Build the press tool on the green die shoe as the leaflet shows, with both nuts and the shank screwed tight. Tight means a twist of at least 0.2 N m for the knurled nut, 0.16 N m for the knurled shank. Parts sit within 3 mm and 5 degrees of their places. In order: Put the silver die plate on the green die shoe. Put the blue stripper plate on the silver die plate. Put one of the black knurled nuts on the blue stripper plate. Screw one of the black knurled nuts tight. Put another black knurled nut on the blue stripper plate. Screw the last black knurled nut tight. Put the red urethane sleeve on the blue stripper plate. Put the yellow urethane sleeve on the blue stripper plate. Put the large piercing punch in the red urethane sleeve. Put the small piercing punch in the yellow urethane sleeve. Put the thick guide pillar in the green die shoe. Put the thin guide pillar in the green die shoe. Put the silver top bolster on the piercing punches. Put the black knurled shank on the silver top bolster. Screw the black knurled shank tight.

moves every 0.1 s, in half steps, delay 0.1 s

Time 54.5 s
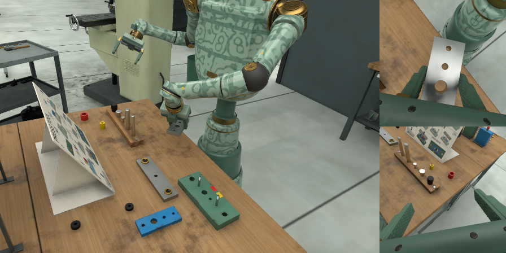C531 R427616601470557423407463508110e510598651 L500650500514589543596500471056e560575458

B506518440
B505515450
B504511462
B502507476
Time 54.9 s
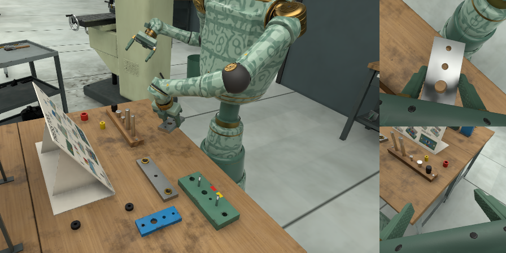C531 R439616616458557429410463524110e531598651 L494650503521589540589500455056e544575452

B501503490
hold
hold
L507490485500510500500 B500500500
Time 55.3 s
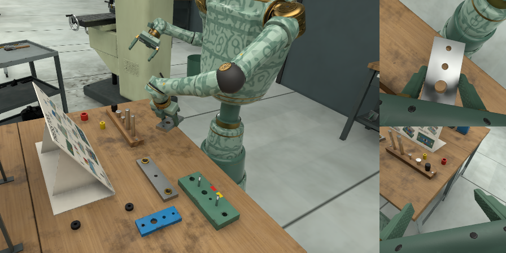C531 R441616619456557431411463527110e536598651 L492650504522589540588500452056e540575451

L514484468500520500500
L521480450502532499500
L527480438502540499500
L528482430500544500500
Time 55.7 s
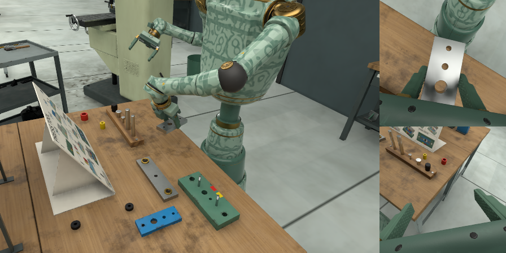C531 R441616619456557431411463527110e536598651 L496648496529589535577500437056e541573449

L530484426500546500500
L529486424502548499500
L529488424502548499500
L529488424500546500500
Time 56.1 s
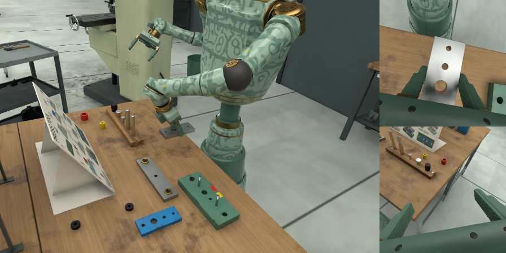C531 R441616619456557431411463527110e536598651 L502645480539589523551500414056e543570445

L529490424500546500500
L529492424502546499500
L528494423500546500500
L528494423500546500500
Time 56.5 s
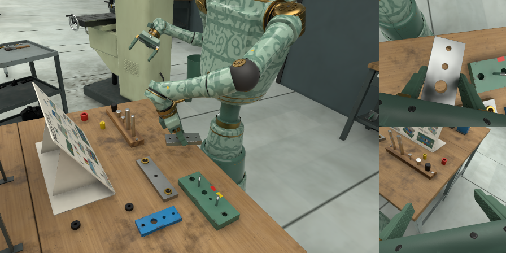C531 R441616619456557431411463527110e536598651 L509644464545589509518501402056e547568440

L528494423499548498500
L527496426499548498500
L526498427500546500500
L525500425502546499500
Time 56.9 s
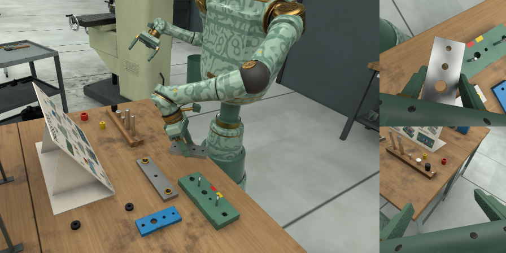C531 R441616619456557431411463527110e536598651 L515645447544589492481500402056e554567436

L525500425499546498500
L525502425499546498500
L526502427500546500500
L524504428500544500500
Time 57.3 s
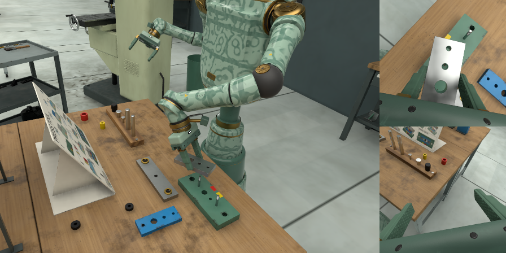C531 R441616619456557431411463527110e536598651 L520646430539589477448500414056e562568432

L524506431500544500500
L521506437500540500500
L517506448500534500500
L511504465499524498500
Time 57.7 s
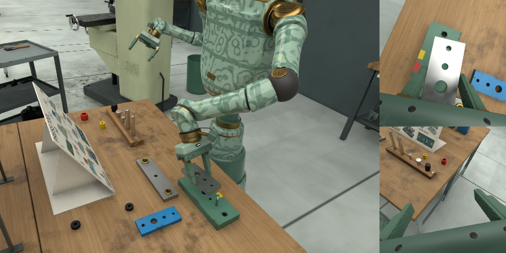C531 R441616619456557431411463527110e536598651 L525649416529589466424501435056e572568429

L508500477497514500500
L503498490498508501500
hold
hold
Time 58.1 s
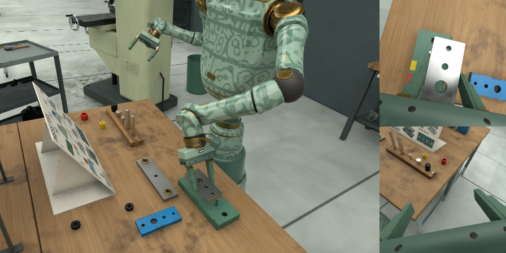C531 R441616619456557431411463527110e536598651 L526650411525589463417500444056e576568428

hold
L515496517
L528498532
L528504532499498498500
L519510523
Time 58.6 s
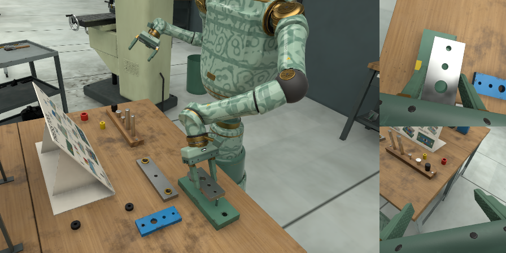C531 R441616619456557431411463527110e536598651 L529650414526589463418500443056e579568427

L509506513
hold
hold
hold
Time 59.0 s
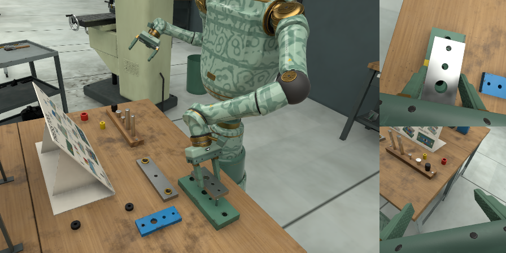C531 R441616619456557431411463527110e536598651 L531653417526589463418500443056e580569428

L501494502498500501500
hold
L500498503
L498500501
L498502501
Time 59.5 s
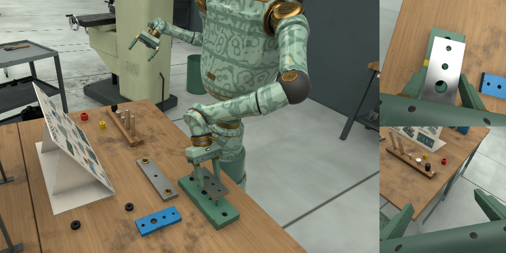C531 R441616619456557431411463527110e536598651 L532653417526589462418500443056e580569428

L501506502
L501514502
L501522502
L500526503
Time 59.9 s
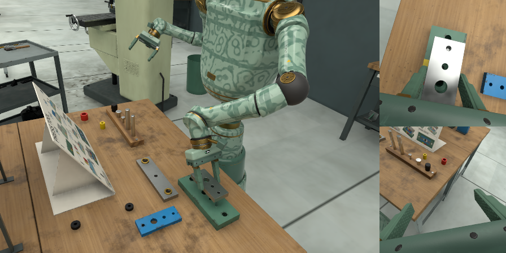C531 R441616619456557431411463527110e536598651 L532656417526589462418500443056e579570428

L500524503
L501524502
L500522503
L500516503
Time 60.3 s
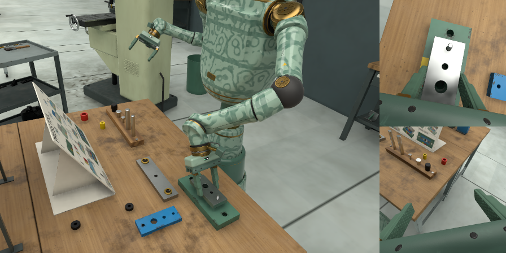C531 R441616619456557431411463527110e536598651 L531663417526589463418500442056e577574431

L500508503
hold
L501500502
hold
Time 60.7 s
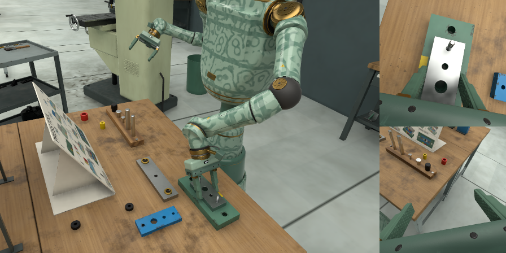C531 R441616619456557431411463527110e536598651 L531665417525589462418499442056e577576432

hold
L498494501500500500500
hold
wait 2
L500500500500500500512
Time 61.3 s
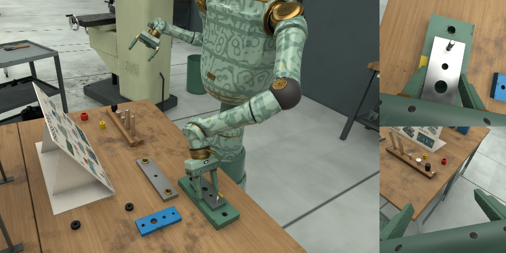C531 R441616619456557431411463527110e536598651 L531665417526589462418499442056e577575431

hold
hold
hold
L503498500
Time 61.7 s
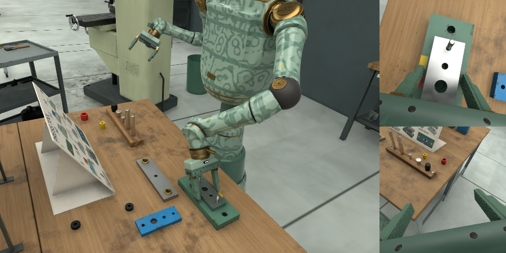C531 R441616619456557431411463527110e536598651 L531665417526589462418499442068e577576432

L503482500
L500462500500502500514
L505440496499518498500
L514424492499536498500
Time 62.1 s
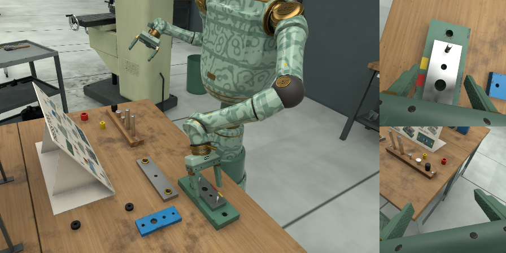C531 R441616619456557431411463527110e536598651 L531660417525589461417499445082e578573430

L529426486499544498500
L543438481498544497500
L543460481498536497500
L534480485499526498500
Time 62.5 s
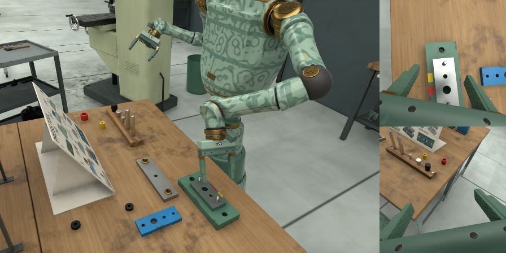C531 R441616619456557431411463527110e536598651 L538645414512588454404499473082e592564425

L519492491500514500500
L508498497
hold
hold
hold
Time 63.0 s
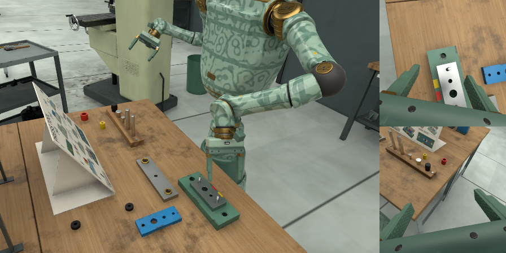C531 R441616619456557431411463527110e536598651 L542643412508588453402499482082e599560424

B499502497
B497506490
B495512482
B493517474
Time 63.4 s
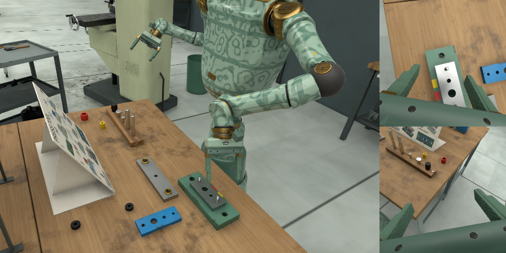C531 R444616620454557432411463529110e538598650 L540643412507588452401499484082e598560423

B492522467
B490526460
B488530454
B487534448
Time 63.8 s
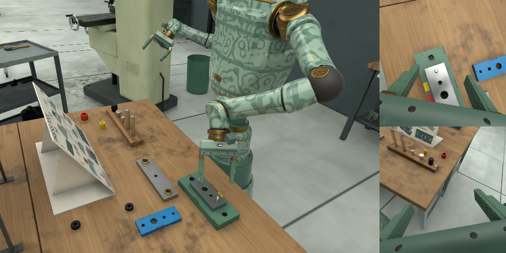C531 R460616626447557437415463538110e555598646 L534643409502588452400499494082e593560415

B486538443
B485540440
B485541437
B485542436
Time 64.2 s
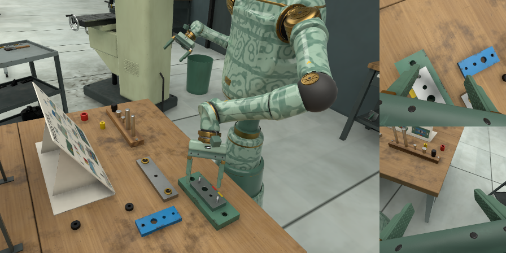C531 R489616632437557447423463552110e585598636 L523643405494588452401499512082e583560401

B484543435
B484542436
B485541438
B486539441
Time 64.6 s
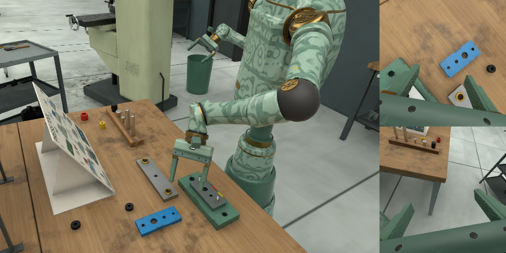C531 R521616632428557461435463566110e615598617 L510643403484588455405499531082e567560387

B486536445
B487533450
B488530455
B490526461
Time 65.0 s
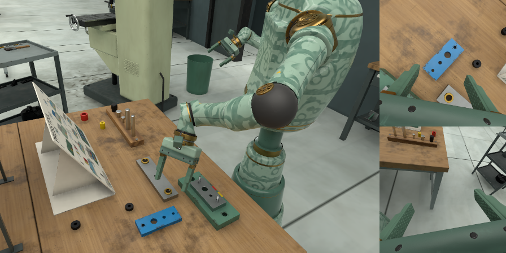C531 R547616628422557473446463576110e638598597 L499643403477588458411499546082e552560378

B492521469
B494516476
B496510484
B498505492
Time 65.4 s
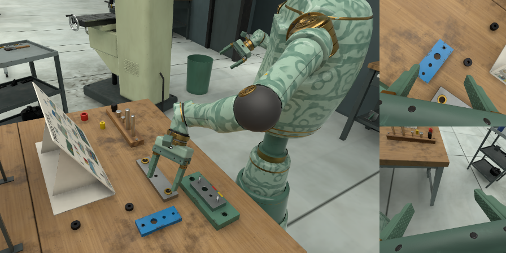C531 R560616623420557480453463580110e650598583 L492643404474588460416499554082e543560374

hold
hold
hold
hold
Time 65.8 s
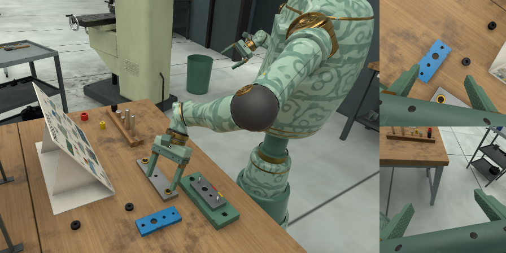C531 R561616623420557480454463581110e652598581 L492643405473588460416499555082e542560374

L507506485500510500500
L513516471500520500500
L519534461498530501500
L521546455498538501500
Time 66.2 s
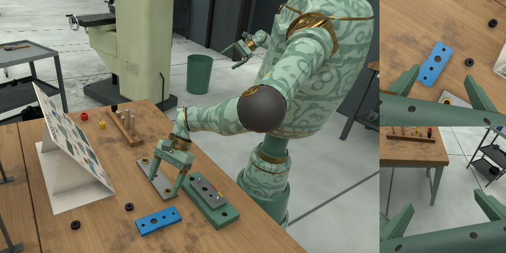C531 R561616623420557480454463581110e652598581 L493646400469588463422499563082e544559371

L520548456498538501500
L517544465498534501500
L511534477500526500500
L509522486500516500500
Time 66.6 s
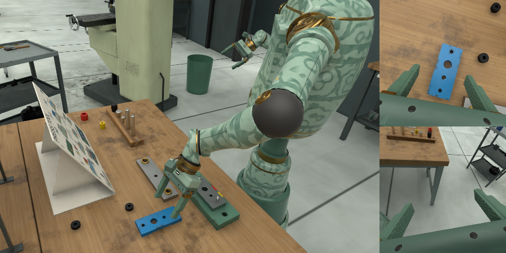C531 R561616623420557480454463581110e652598581 L497656392460587471441501581082e551559367

L504510492500508500500
L502502499
hold
hold
L484510505500500500489
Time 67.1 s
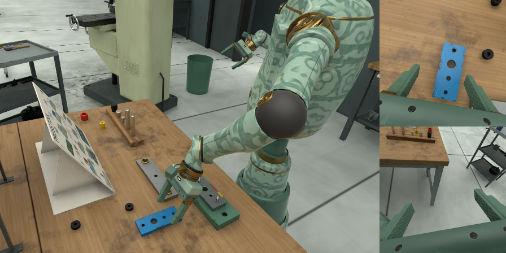C531 R561616623420557480454463581110e652598581 L498658391458587473446500584082e553559366

L470524510
L471536508500502500500
L480544507
L491538504
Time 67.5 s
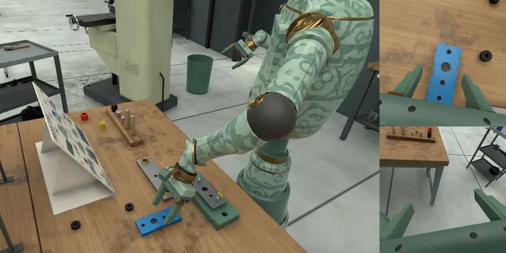C531 R561616623420557480454463581110e652598581 L493663392458587473447501585071e549563370

L497526502501500502500
L501520502
L500516500
L500508500
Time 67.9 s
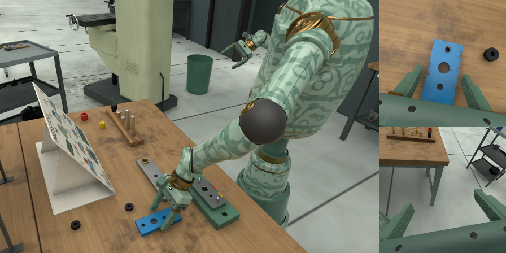C531 R561616623420557480454463581110e652598581 L492670393458587474447500585071e547567373

hold
hold
hold
L500500500500500500476
hold
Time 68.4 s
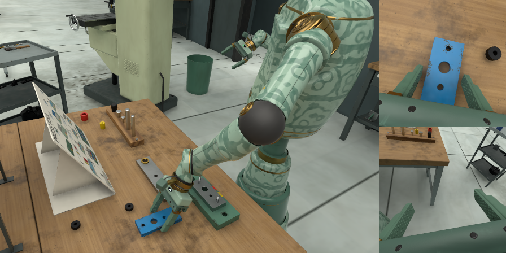C531 R561616623420557480454463581110e652598581 L492671393458587474447500585071e547568373

hold
hold
L500492500
L500478500
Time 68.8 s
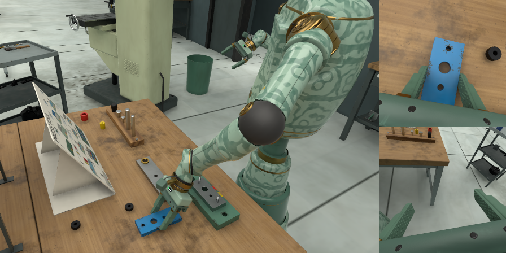C531 R561616623420557480454463581110e652598581 L492671393458587474447500585056e547568374

L497464500
L498458501
L501458502
L501466502
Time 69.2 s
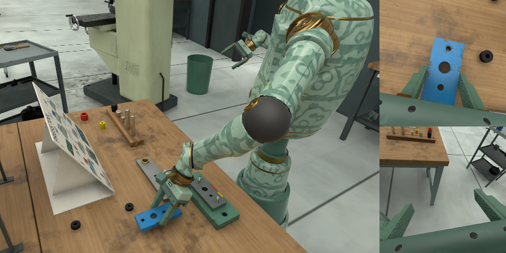C531 R561616623420557480454463581110e652598581 L492664393458587474447500585056e548564371

L500478500
hold
hold
hold
hold
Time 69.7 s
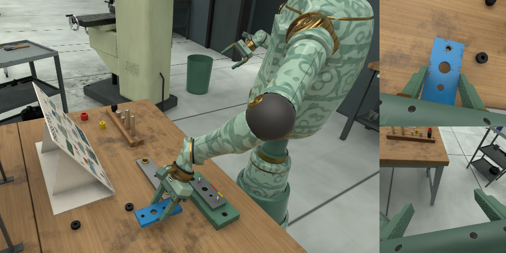C531 R561616623420557480454463581110e652598581 L492661393458587474447500585056e549562369

hold
Le509508499
Le519516496
hold
Le510510497
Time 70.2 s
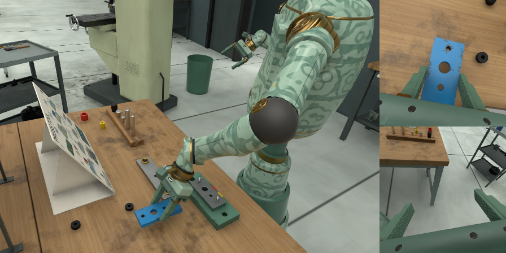C531 R561616623420557480454463581110e652598581 L492661393458587474447500585056e551564369

hold
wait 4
Le512512499
Le522520499
Le532528496
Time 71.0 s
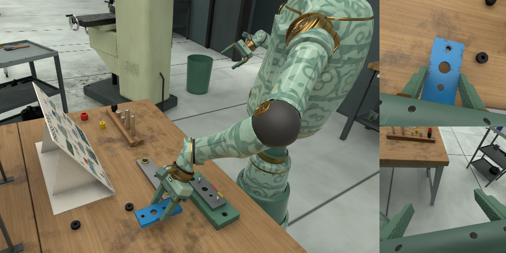C531 R561616623420557480454463581110e652598581 L492661393458587474447500585056e552565369

Le542538497
Le532528499
Le524522502
Le524522502
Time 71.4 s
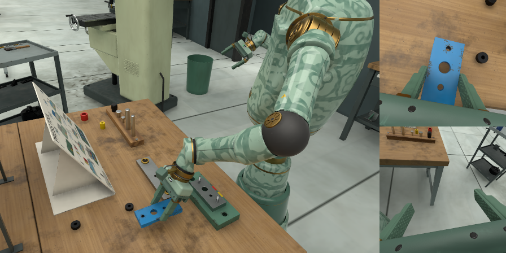C531 R561616623420557480454463581110e652598581 L492661393458587474447500585056e559571368

hold
Le508508501
hold
hold
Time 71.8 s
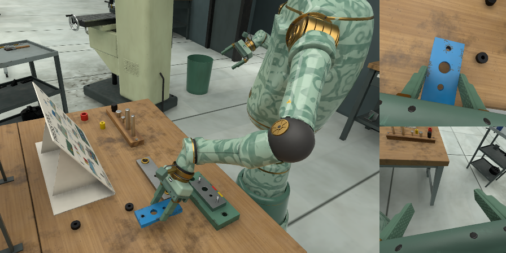C531 R561616623420557480454463581110e652598581 L492661393458587474447500585056e562574369

L501494502498498501500
L503494500498490501500
L504494499500478500500
L507492500500466500500
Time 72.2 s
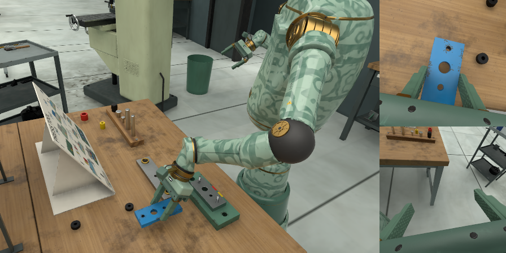C531 R561616623420557480454463581110e652598581 L492661392459587472444500583056e562575369

L509490499498458501500
L509492499498454501500
L509492499500452503500
L510490500501450502500
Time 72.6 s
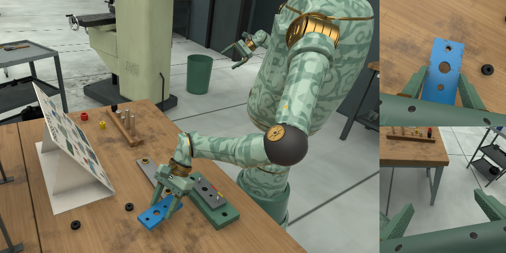C531 R561616623420557480454463581110e652598581 L494660392469587461422500563056e561580373

L511490502500450500500
L511492502497452500500
L511492502498452501500
L511490502498452501500
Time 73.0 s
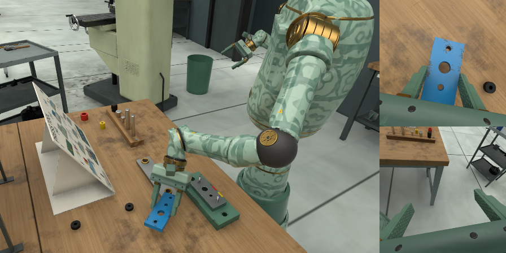C531 R561616623420557480454463581110e652598581 L496660392486587452404500529056e559586378

L512492503498452501500
L512492503498450501500
L511492505500450500500
L511492505500452500500
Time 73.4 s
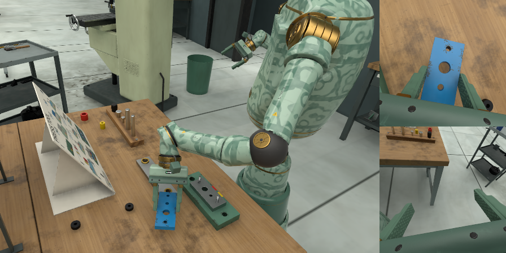C531 R561616623420557480454463581110e652598581 L499659392504587450400500492056e556590384

L511492505498452501500
L511492505498452501500
L512492506500450500500
L512492506499450498500
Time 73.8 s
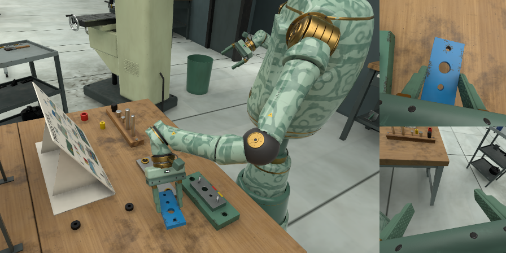C531 R561616623420557480454463581110e652598581 L501658393521587455410500456056e554592388

L510492507497452500500
L510494507498452501500
L510492507500452500500
L509492509500452500500
